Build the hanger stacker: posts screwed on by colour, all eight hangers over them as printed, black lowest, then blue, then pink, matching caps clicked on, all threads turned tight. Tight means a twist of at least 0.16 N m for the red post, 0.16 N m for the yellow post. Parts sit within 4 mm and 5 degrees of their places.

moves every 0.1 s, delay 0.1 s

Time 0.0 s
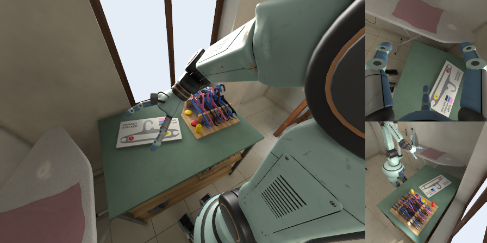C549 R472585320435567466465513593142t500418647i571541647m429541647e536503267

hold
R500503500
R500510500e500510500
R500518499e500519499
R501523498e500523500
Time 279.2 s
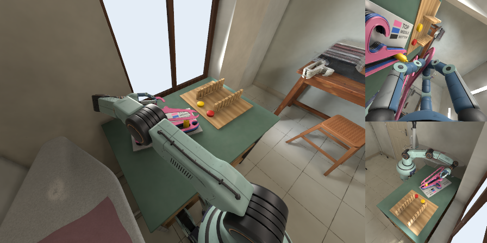C549 R460618394587529540527404509001t500490647i505505646m494504646e473576318

R501502501
R501506500501501500500
R501512499503501500500
R501518498505502500500
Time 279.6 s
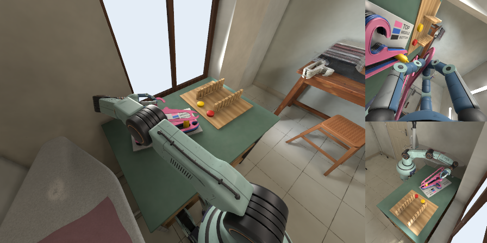C549 R461620394587528540527404508001t500490647i505505646m494504646e473577318

R501523497507502501500
R500527497509501503500
R499527498508500507500
R499526498507498511500
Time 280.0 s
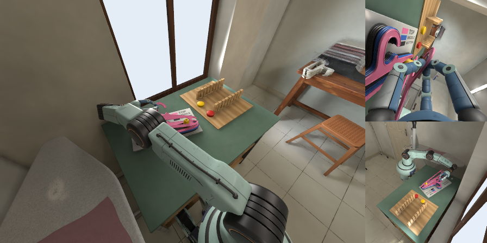C549 R461631393587526541531405496001t500490647i505505646m494504646e472582318

R499524498505496515500
R498521499502494517500
R498519499501494517500
R498516499501495515500
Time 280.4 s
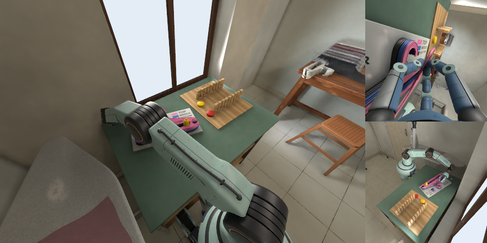C549 R460641393577541549551414493001t500489648i506504646m495505646e473573317

R498512499500497511500
R499507499500498507500m512490491
R499504500
Rm511489492
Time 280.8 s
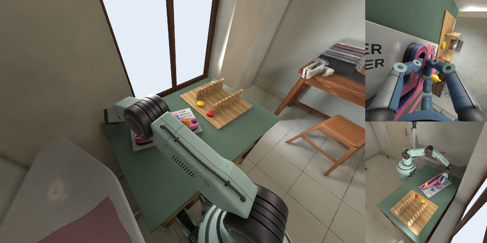C549 R459646392568551552562422495001t500488648i507503647m497506645e475566316

hold
Rm512489491
Rt500512494i487493492m509492494
Rt500504498i495498497m503497498
Rt500499500i501501500m499500500
Rt500497500i502502500m497502500
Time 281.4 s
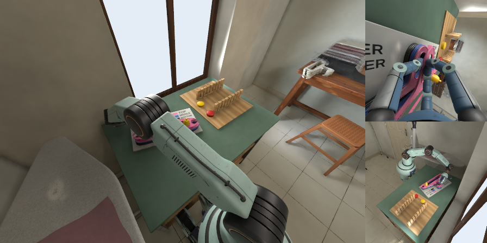C549 R459646392568551552562422495002t500487648i507503647m497506645e475566316

R501500500500500501500t500496499i504502500m495503500
Rt500494498i507505500m492503501
Rt500496498m491502502
R499500500t500499499
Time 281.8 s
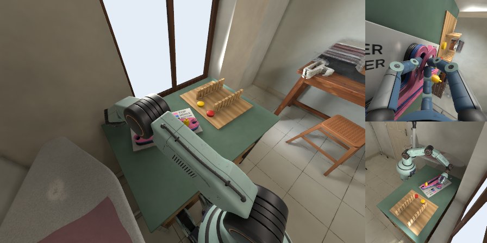C549 R459646392568552552563422495012t500482648i511505647m492508645e476565316

R497500500m496500501
R495500499t500502500
R492502498
R490504497m499500500
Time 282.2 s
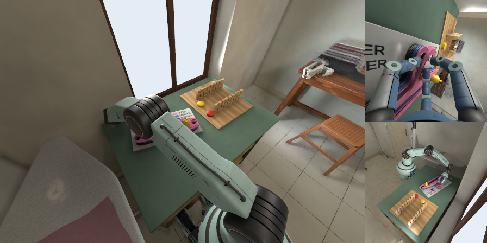C549 R458646392568552552563423495020t500480647i516509647m485509646e475566316

R491504497
R492503498
R496502499t500501500
R501501500
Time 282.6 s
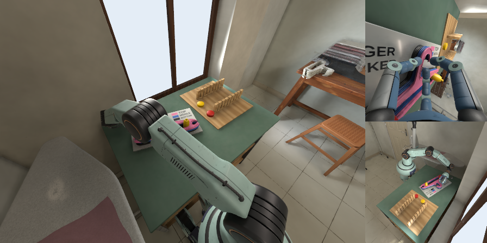C549 R454648391568552552563423495020t500481647i516509647m485509646e473569315

R506500502
R509500503
R507500503
R504500503
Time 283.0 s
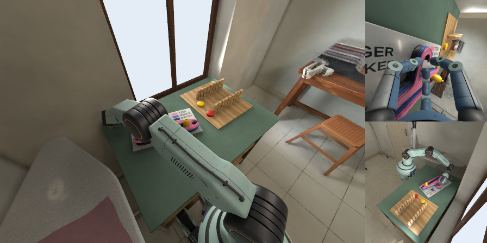C549 R456648392568552552563423495020t500482647i516509647m485509646e474568316

R503500502
hold
hold
hold
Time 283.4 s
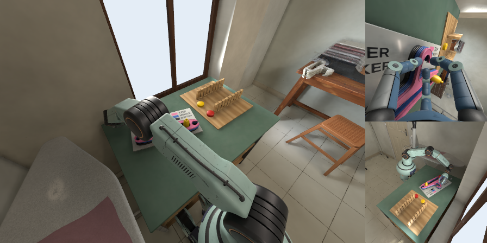C549 R458648392568552552563423495020t500482647i516509647m485509646e475568316

R498497499t500491500i508505500m492504500
R497493499500499500500t500483500i515509500m485508500
R495487499499497499500
R494480500498495499500
R493476503497488497500
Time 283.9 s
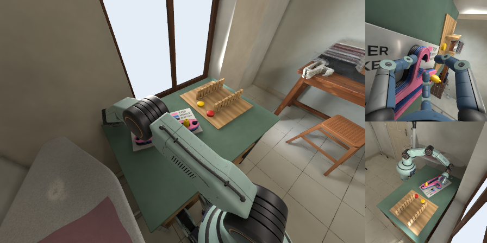C549 R456645392567552553563422497047t500468647i527515647m473515647e475566315

R493475507495480496500
R494480510493472494500
R495487512492466492500
R496494512491463492500
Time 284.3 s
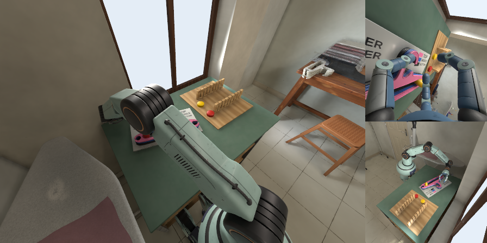C549 R453635395553553567555419520054t500465647i531518647m470517647e479553312

R498497511490461492500
R499499509490461492500
R499500506491461492500
R500501504491461492500
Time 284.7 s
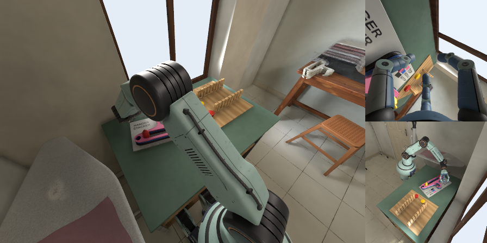C549 R451634401517559579522420555054t500465647i531518647m470517646e491538310

R501501502491461492500
R502500500491461492500
R503499498491461492500
R504498496492461492500
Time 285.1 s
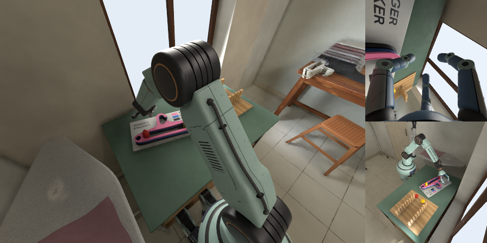C549 R450634401480569569476428565054t500465647i531518647m470517646e503529311

R506498495492461492500
R508498493492460490500
R510499491492461489500
R512502491492463489500
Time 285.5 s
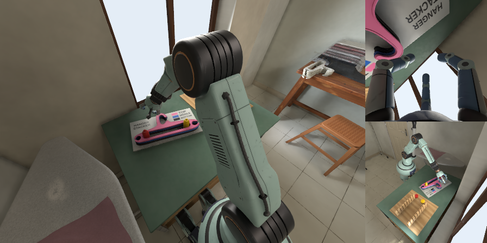C549 R452634397457581540432442545054t500465647i531518647m470517646e511526314

R513506491492464489500
R513511492493469490500
R510514494494476492500
R506514497496485495500
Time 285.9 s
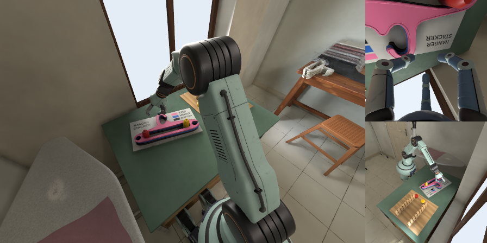C549 R457637392458591507410458508054t500465647i531518647m470517646e513531320

R503512498498492498500
R501507499
hold
hold
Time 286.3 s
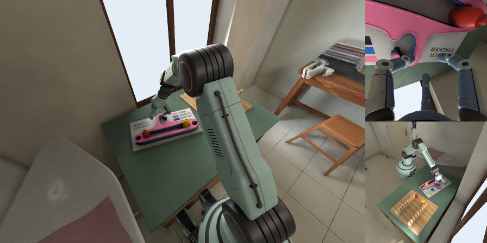C549 R460642390462593498408462495054t500465647i531518647m470517646e512536324

R499500500
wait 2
R500513500500500499500
R500525500
R499527500
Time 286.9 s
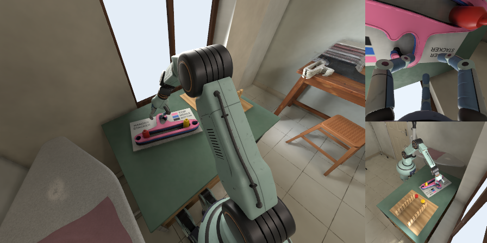C549 R459644391463593498407463496054t500465647i531518647m470517646e512537325

R500521500
R499511499
R497503499
R496501498
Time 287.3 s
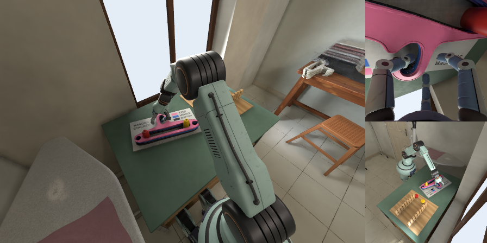C549 R459653390463593498407463496054t500465647i531518647m470517646e510541328

R497500499
R498500499
R498500500
hold
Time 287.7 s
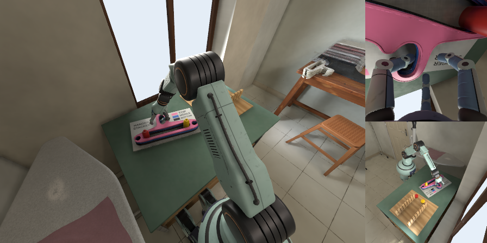C549 R458653390463593498407463496054t500465647i531518647m470517646e509541328

hold
hold
R501498500t500495500i503502500m496503500
R501495500t500494499
R501489500t500496500
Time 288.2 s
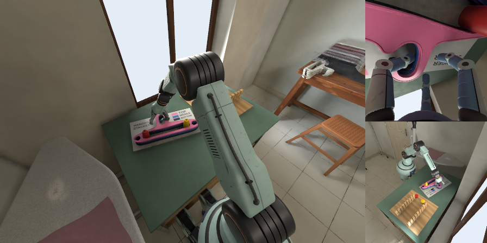C549 R458653390463593498407463496056t500464647i531518647m469518647e509541328

R503483501
R509476503
R517473504500501498500
R530476506500502496500
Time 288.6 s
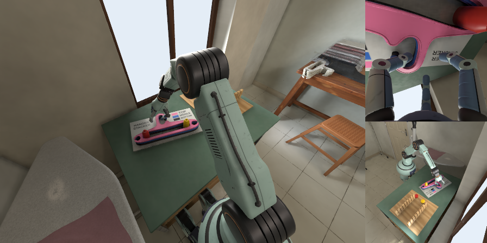C549 R460645390463593498407463496063t500460647i534520647m466520647e512537325

R542482509500503494500
R553489511499504493500
R560496512499505492500
R561501512499505492500
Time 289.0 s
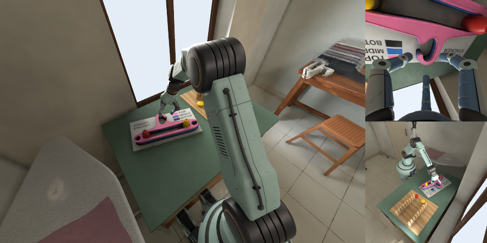C549 R477637394470595499405470500063t500460647i534520647m466520647e518532323

R561503511498505492500
R562504511498506491500
R563505511498506491500
R563507511498506492500
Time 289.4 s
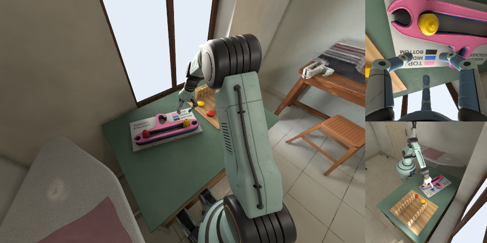C549 R504638399481598499402481508063t500460647i534520647m466520647e526531325

R560509511499506492500
R558512514500506492500
R554515516500505492500
R544519516500503493500
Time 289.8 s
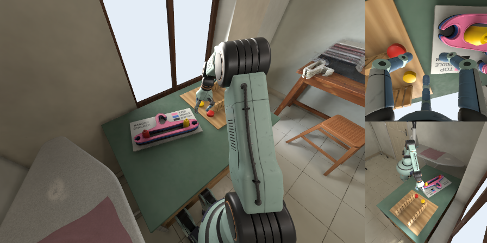C549 R531642405492600498402493518063t500460647i534520647m466520647e535534330

R533520514501502495500
R520517510502501497500
R510511506
R503506503
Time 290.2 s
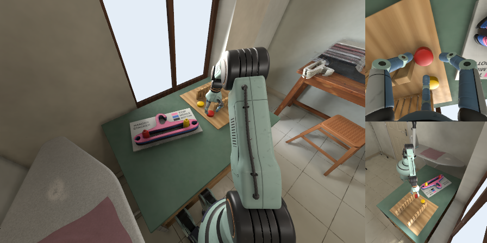C549 R547650410499600499402499521063t500460647i534520647m466520647e540541336

hold
hold
hold
R499506499
